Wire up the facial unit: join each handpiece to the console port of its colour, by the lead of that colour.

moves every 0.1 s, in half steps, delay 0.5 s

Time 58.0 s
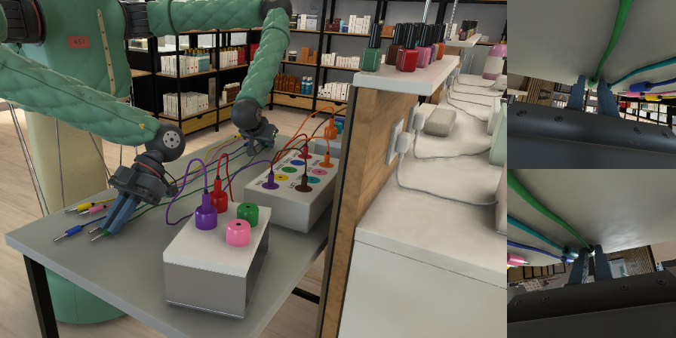C522 R432604411460564434585500448012e346507421 L515604552534564569411500545012e516498618

R499486502 L499486502
R502472501501500496500 L498472499496500499500e497488495
R511456499505500483500e486482498 L495452490487500496500
R521448498508500467500 L493438477473500491500
R535438496509500452500 L494424460461498485500
R545434491508502444500 L496418448454498481500
R557426487508504437500 L496410434449496477500e496462520
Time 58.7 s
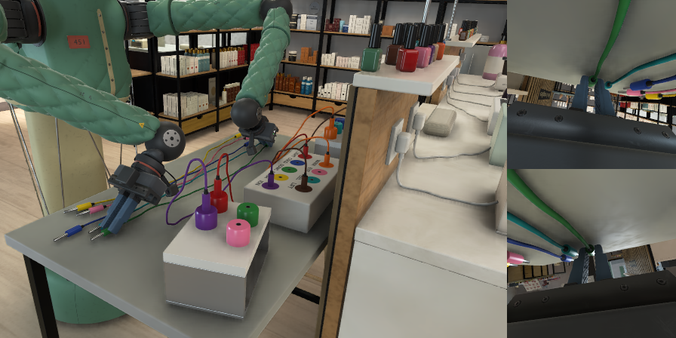C522 R432601410461565434585499448012e344505420 L515601551535564568411501545012e516496619

R566422485508504437500 L499410424445494474500e494464511
R574418484508506437500 L503410413443494475500e494472500
R577418483505508439500 L505416407444492478500e495486490
R580418479509510440500 L509426400443488480500e496494480
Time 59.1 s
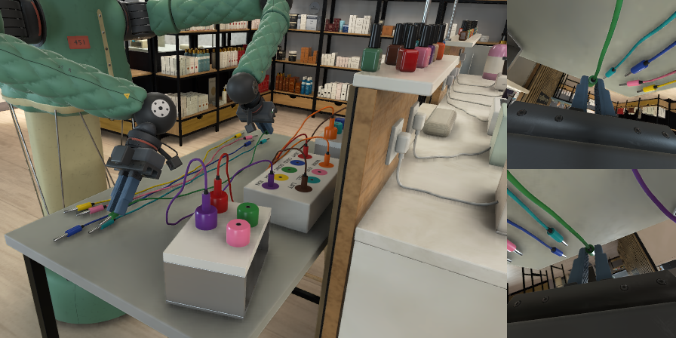C522 R441587409488579440579471446012e332501418 L514583541543578546412525540012e516488627

R585418479515512440500 L513432393440486483500e498504474
R585422479520514443500 L515444389442486492500e501518471
R585426479527518450500 L517454388441484500500e503530465
R583432476537520457500 L518466390442482511500e506544468
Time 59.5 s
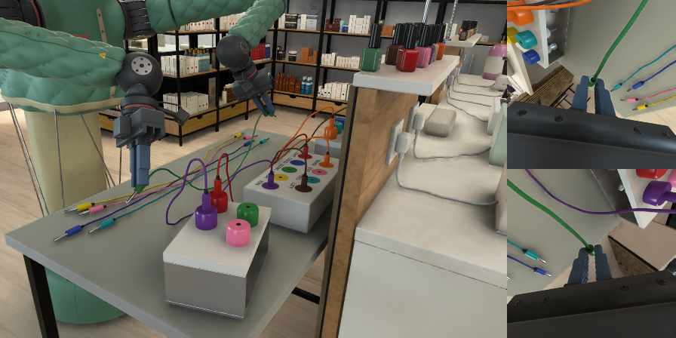C522 R455572405519580443559445441012e322501416 L514567524554582518416551521012e514480630

R581440478546518462500 L520476393443484520500e507552471
R577450476550516470500 L518488399447488527500e508560475
R569460474554512477500 L517498407450492530500e509568480
R562472476554508482500 L517510415454496533500
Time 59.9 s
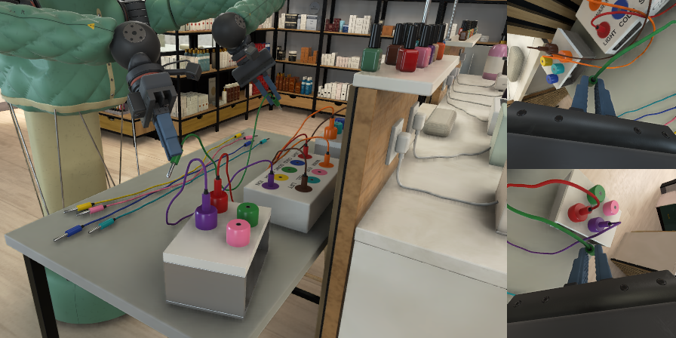C522 R474555400545575452525437426012e323503416 L518554499560580490420558485012e514481625

R554486477549504486500 L514520429461498531500
R542506482541502490500 L511532445469500526500
R531520487532500491500 L510546457475502519500
R514544494516500495500 L505560478486502510500e500558481
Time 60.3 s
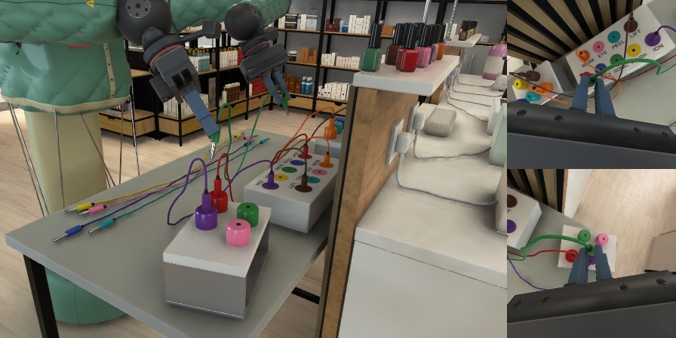C522 R491544394558577474503466406012e332506417 L522551476547580463414531459012e515491621

R504560501505500497500e525540508 L501566496e498548487
R497558503e519536506 L496562505e500544485
R497548503e521530507 L498552506e499536483
R499534504 L499538504
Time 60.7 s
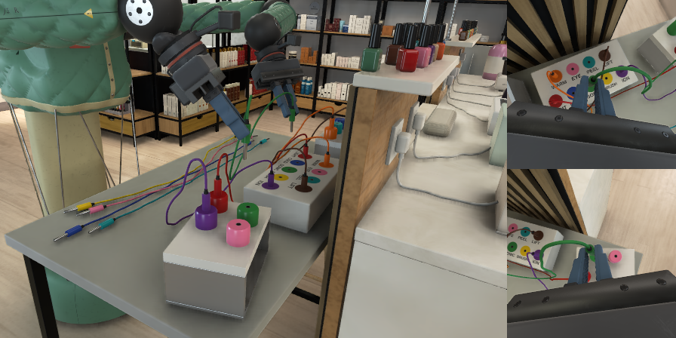C522 R500546388564577498500497400012e341513419 L524558462531577445411503454012e517505619

R501516503 L501518503
R501506504 L499506504
L499500504
hold
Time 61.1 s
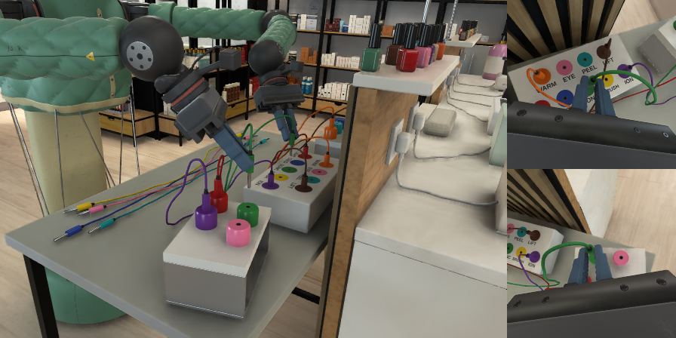C522 R501559388565576500500500400012e341519419 L524572461530576443411501454012e517512619

hold
hold
hold
R499494504
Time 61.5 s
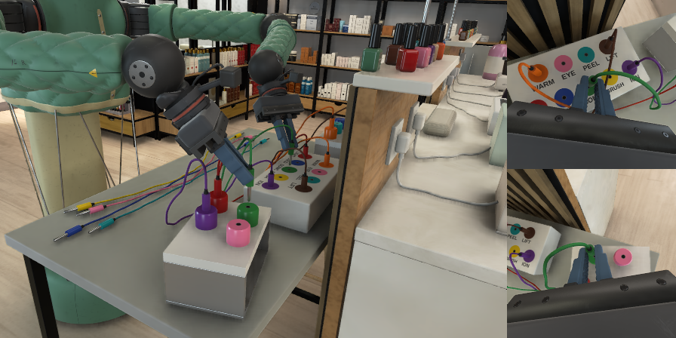C522 R501562388564576500500500400012e341520419 L525575461530576443411501454012e517514619

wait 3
R499502502 L499504504499500502500
R499510502 L499510504
R499514502 L501514504497500501500
R499516504 L501516504
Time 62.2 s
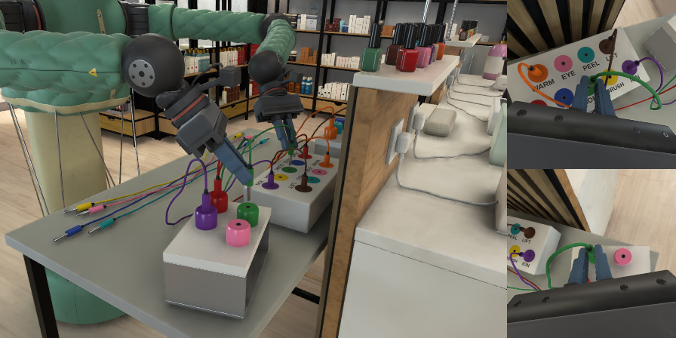C522 R501561388564576500500500400012e341520419 L525575461530576443411501454012e517514618

R499520504 L499522504
R499524504 L499526502
R499526504 L499528502e495520482
R499528504 L499528502
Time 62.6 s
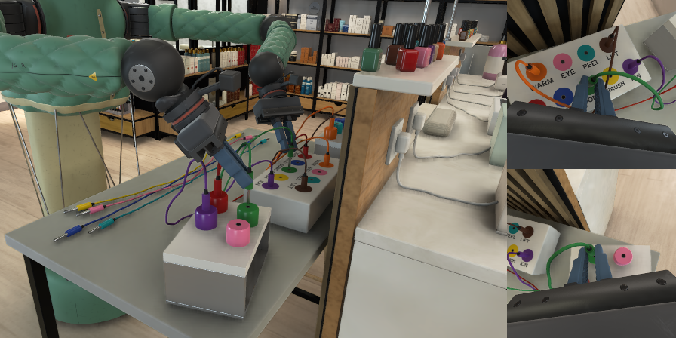C522 R501564388564576500500500400012e341522419 L525577461529576442411500454012e517516619

R499526504502500501500 L499526502
R501528503 L499524502
R501520503 L499518502
hold
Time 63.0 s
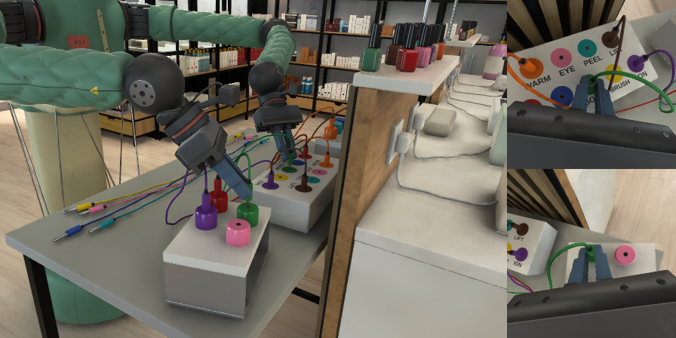C522 R501569388565576499500499400012e341524419 L524583461529576442411499454012e517519619

hold
hold
R501504503 L499506502
R501496503 L499496502
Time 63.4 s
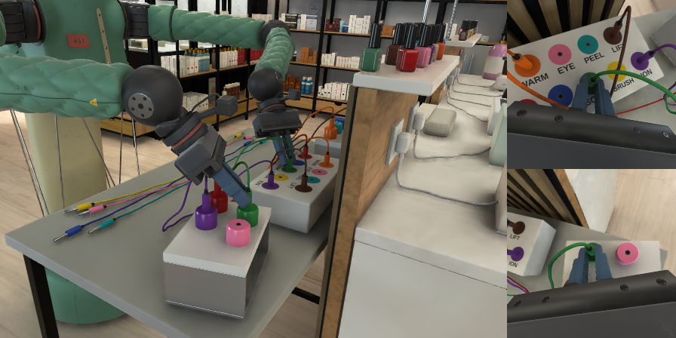C522 R501572388566575500500500400012e341526420 L524585461530575441411500454012e516520618

R499494502 L499494502
R499492504
hold
hold
hold
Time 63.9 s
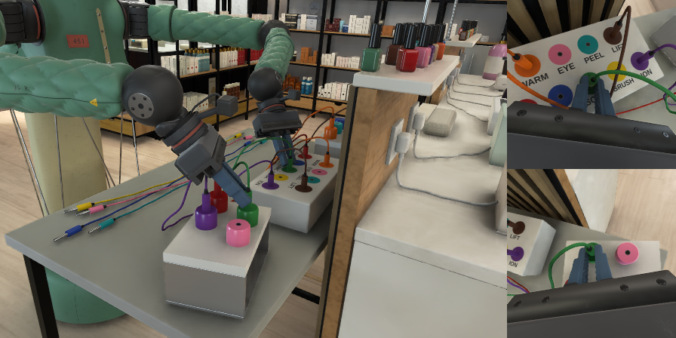C522 R501572388565576500500501400012e342526420 L525585461529576442411499454012e516520618

hold
R499494504 L499492504
L499490504
hold
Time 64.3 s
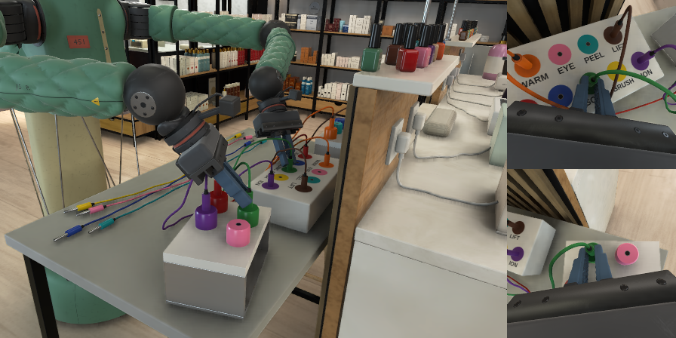C522 R501572388564576500500500400012e341526420 L525585461529576442411499454012e517520618

hold
hold
hold
L499500504
L499508504
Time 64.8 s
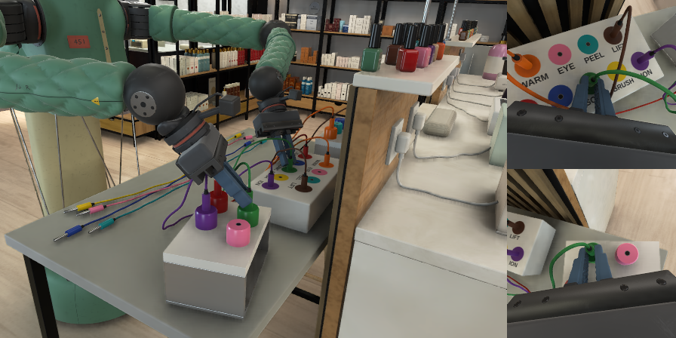C522 R501571388564576500500500400012e341525420 L525584461529577443411499454012e517520619

L499516504
L499522504
L499520504
hold
hold
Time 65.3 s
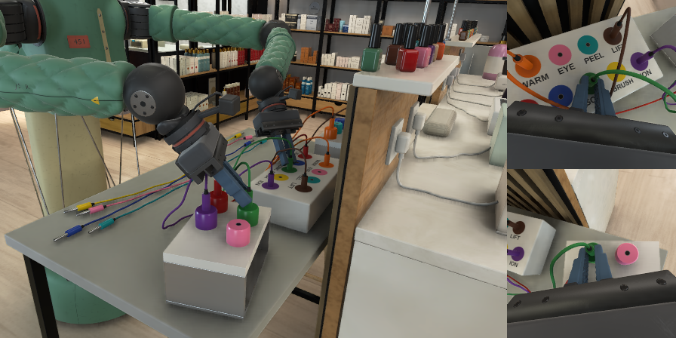C522 R501571388565576500500500400012e341525420 L524584461529576442411500454012e517520619

L499510504e496504480
R499498502 L499500504
L499496504
L499492504
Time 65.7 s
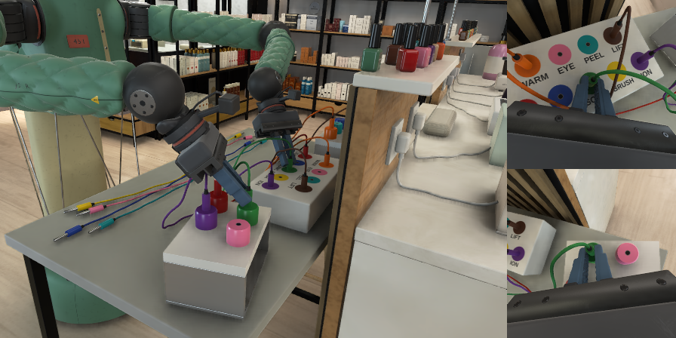C522 R501571388565576500500500400012e341526420 L524585461530575441411500454012e517521619

hold
hold
R499496504500500500512 L499494504500500500512
R499498504
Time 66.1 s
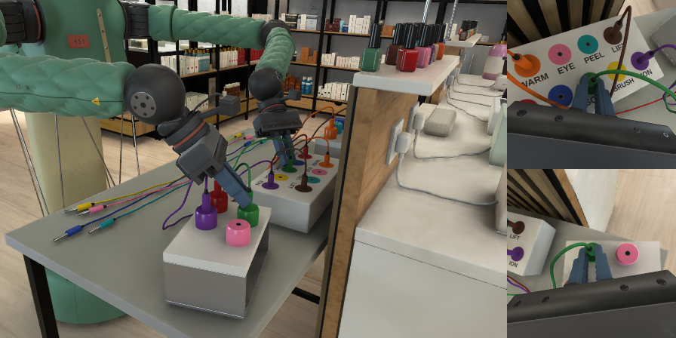C522 R501572388565576500500501400012e341526420 L525585461529576442411499454012e517520618

L499496504
R499496504 L499498504
R495492503 L498494508
R491484503 L494486511
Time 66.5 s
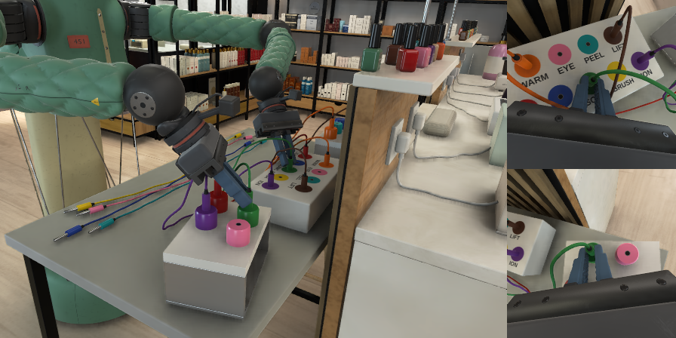C522 R501572388565576500500501400012e341526420 L525585461529577442411499454015e517519618

R480464504e504490499 L489466520
R470444503e493476496 L486446529
R466426502498500499500e489478496 L485432533e506472514
R467422504499498502500e494480498 L485428535502502501500e503466518
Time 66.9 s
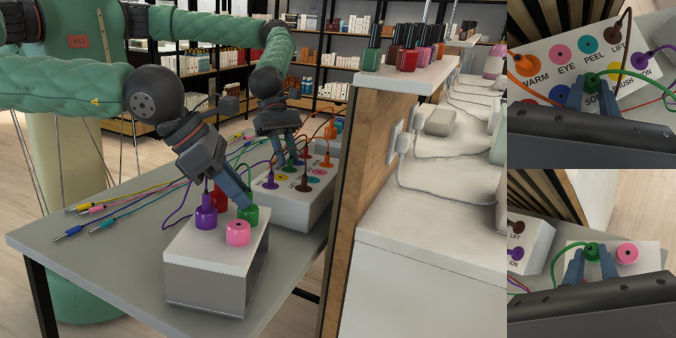C522 R500571388565576500500501400024e341526420 L524584462529577442411499454024e517519619

R463432511500490515500 L487438546511510506500
R453448516498484527500 L489456561524516510500
R445466527497476537500 L490470579536524514500
R435486532494470544500 L487480592543530516500
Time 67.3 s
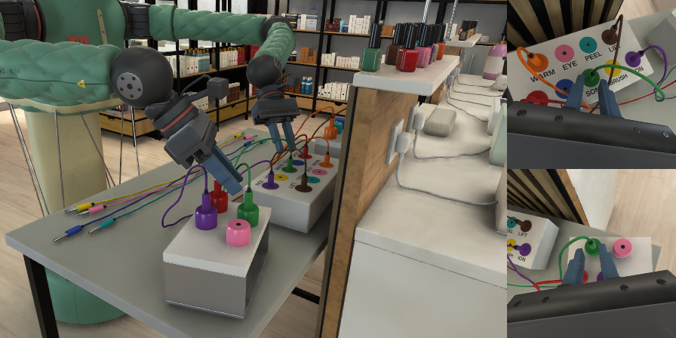C522 R495561388565576500500500400024e334520418 L522574467529576442411499454024e518514624

R432506535491468548500e539466508 L487490599546532515500
R427520538488466551500 L486496603550532514500e498478499
R425530537485466552500 L487502605551532510500e497476495
R425538539482466551500 L486508609553534506500
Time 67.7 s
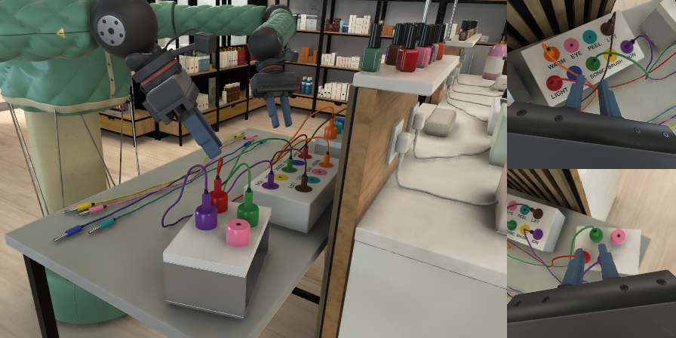C522 R484550391550586505511500401024e333512417 L519563480518586453406500465024e518505632

R425548539478466550500 L485518611554534503500
R425554539475466546500 L485526611555534499500
R425560537471466545500 L486536609554534494500e497488482
R423564536469466545500 L488544610555534492500
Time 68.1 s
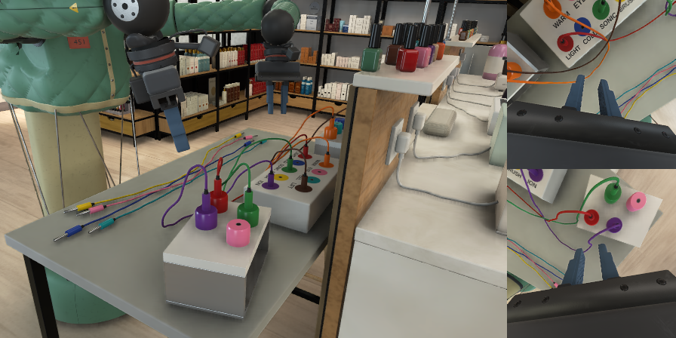C522 R469554398515599505536500407024e335504418 L517563501502599484401500488024e518498637

R425570539466466542500e522502505 L490556610554534490500
R428574536464466539500e523506505 L491564606551534485500e496488467
R433572533464468535500e526512504 L495568601548532482500e493476458
R437572532465470531500e528516505 L497568594546530481500e495492456
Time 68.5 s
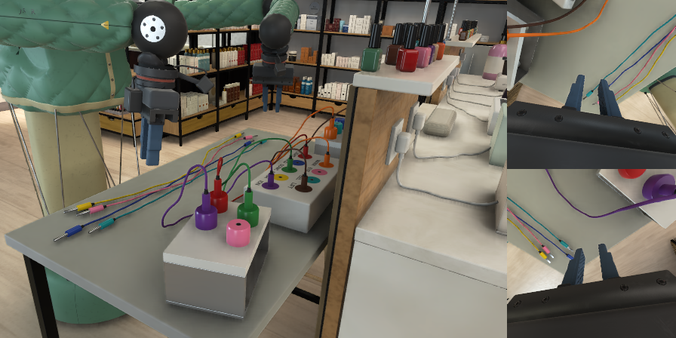C522 R453566406481597485558499419024e336502418 L514569525504597523401500514024e518494638

R447566527469474524500e530520505 L497564581537526482500e498514460
R459556523473478519500 L498560565530520486500
R477536514484488510500 L499540537518512491500
R492522506 L498524514
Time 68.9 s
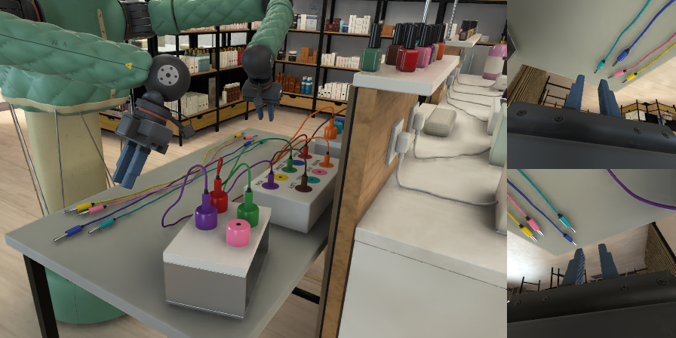C522 R437582413463580454577499437024e337502419 L512582548523581554408500539024e517490635

R497508501 L497508501
hold
hold
hold
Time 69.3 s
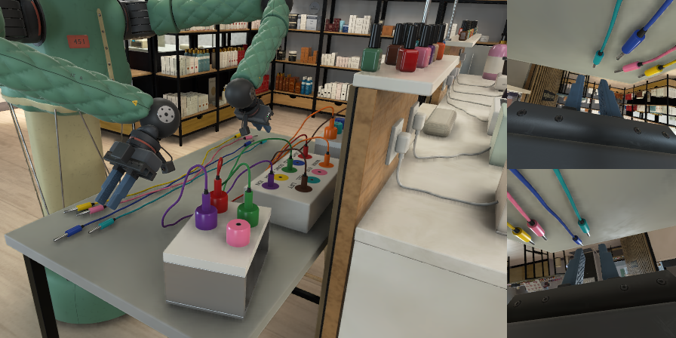C522 R428595418461564434586500450024e340505419 L512595561540564565415500552024e517492630

hold
R499498502 L499500502
R500498500 L499502502
hold
hold
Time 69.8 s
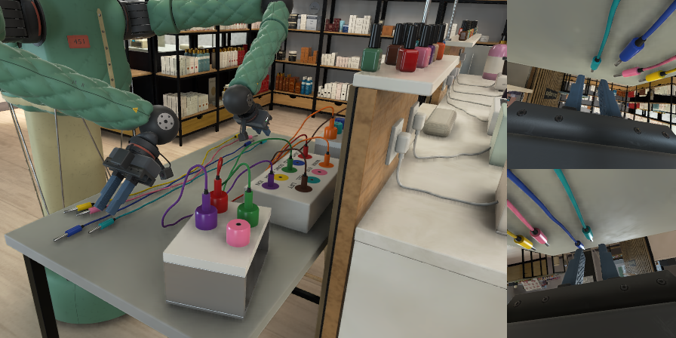C522 R428596418461564434586500449024e340506419 L512596561540564565415500552024e517493629

hold
R497508503499504502500 L496508501
R497520503499508502500 L496518501
R497526501 L497524501
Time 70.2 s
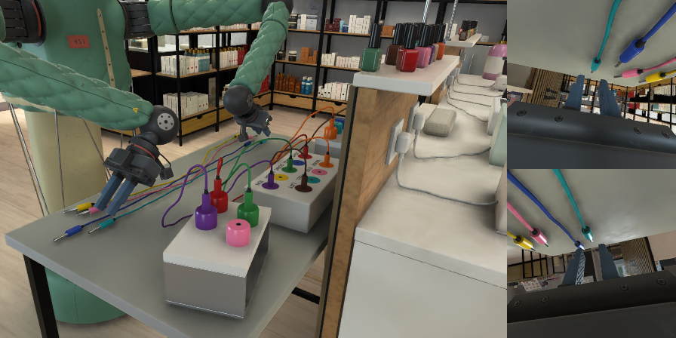C522 R428596417461565434586500449024e340506419 L512597561540564565415500552024e517494629

R497526501 L500524500
R497518503 L497518501
R499508502 L497510501
R499502502 L499504502
hold
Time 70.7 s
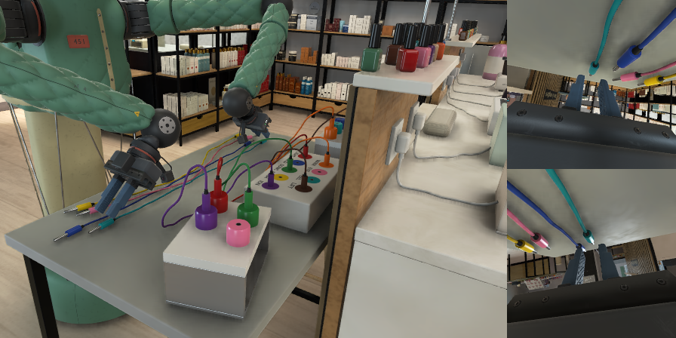C522 R428599418459564435584500446024e342508419 L511600561540564566415499552024e517496628

hold
R499498502500500500476 L499498502498498499476
hold
L499498502500500500500
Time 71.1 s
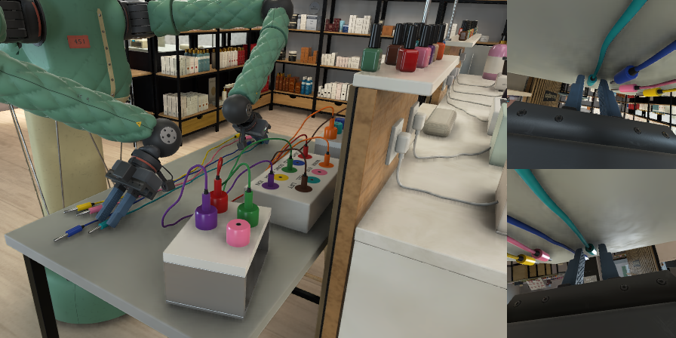C522 R428603418458564435584501446024e342510419 L511603561540564566415500552024e517498627

hold
hold
hold
R497496501 L499496502
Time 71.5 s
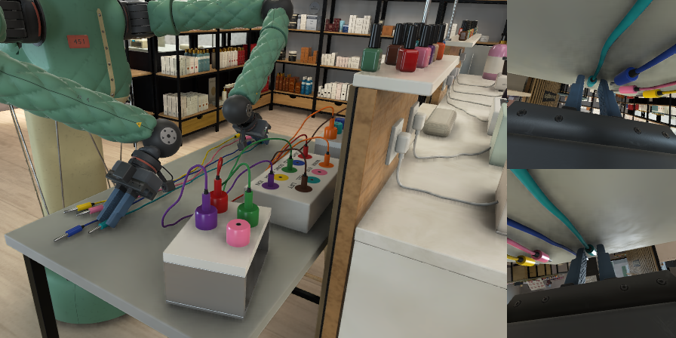C522 R428603418459564435584500446012e343510420 L511604561539565565414500551012e517498627

R497486501 L499486502
R501472503501500498500e508490502 L500472500498500499500e499488497
R516454509503500484500e496482499 L508458496486500498500e499478516
R535438515507500466500e480482496 L518450491471500493500e500474540
R554428522507502452500e475488494 L528440484457498488500
R572420525508502444500e476490496 L535432476450496486500
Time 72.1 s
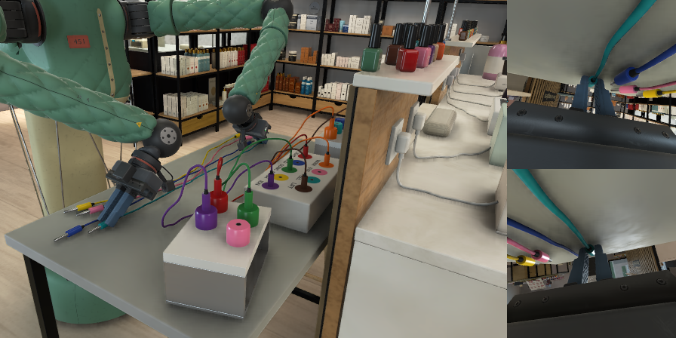C522 R428603417459564435584501446012e342510419 L511603561539565565414500552012e517498628

R586418527505504439500e488494498 L545426470445494482500
R597420531505504439500e502502501 L550426468443492480500
R609418533506506437500e520498504 L556414461442492479500
R613428534505508439500 L556418461443490482500
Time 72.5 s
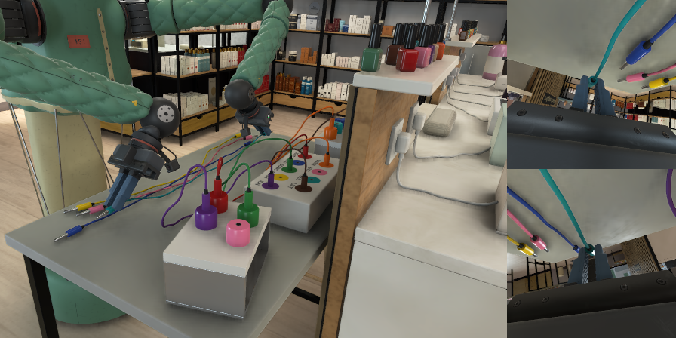C522 R435591420474574438582484446012e336505418 L515592558543574552415514550012e517490638

R621434535507510439500 L562416457442486485500
R629440537513510439500 L565416454441484487500e496508545
R631450536521514442500 L563422453440480496500e497510535
R631456536528516446500 L561424454442478504500e499518529
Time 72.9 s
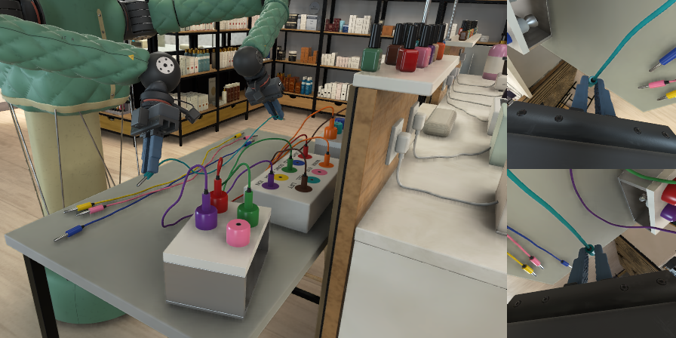C522 R456574427508581442565451441012e334503418 L526576550552583521416544532012e516486657

R629466535536518455500 L560432456443478513500e501526523
R630472533546518462500 L558438456445480520500e501526515
R626480534552516468500 L553450458449484528500e503528509
R614490530554512475500 L548462461454488532500e504528499
